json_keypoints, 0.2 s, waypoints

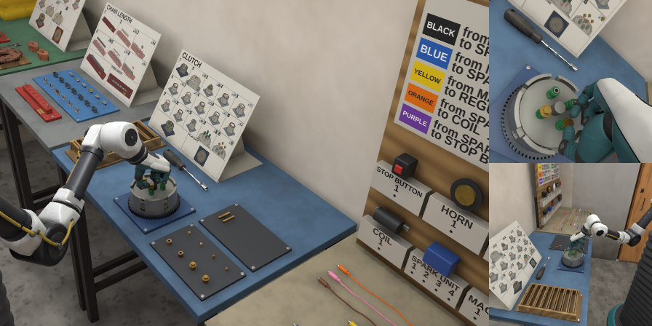R 518 -327 952, -6 3 -100, 82 -57 -7, 5, tips 17 32 106, 18 61 107, 6 45 63, -10 42 56, -22 41 51. Base. Camera -544 -845 1852, 80 20 -57, 28 -96 7
{"arm": {"points": [525.4, -331.4, 1071.7, 507.2, -320.0, 952.9, 528.1, -334.5, 951.1], "thumb": [17.2, 32.2, 106.3], "index": [18.1, 60.6, 107.2], "middle": [6.1, 44.6, 63.5], "ring": [-9.7, 41.9, 56.3], "little": [-22.2, 41.4, 50.9]}, "base": [0.0, 0.0, 0.000]}

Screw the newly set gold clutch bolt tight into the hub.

{"arm": {"points": [528.1, -328.4, 1071.6, 507.0, -326.5, 952.8, 532.3, -328.6, 951.0], "thumb": [17.1, 32.0, 106.3], "index": [17.6, 60.6, 107.2], "middle": [6.1, 43.6, 69.4], "ring": [-9.7, 41.3, 59.9], "little": [-21.6, 41.0, 53.9]}, "base": [-0.3, -0.3, 0.000]}
